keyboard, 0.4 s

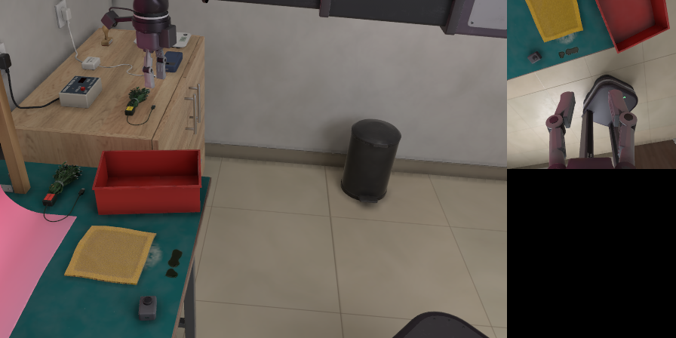R -170 391 869, 0 100 0, 31 0 95, 35. Camera 1531, 3 57 82, 100 -6 0

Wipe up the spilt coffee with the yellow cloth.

> a69 s60 q9
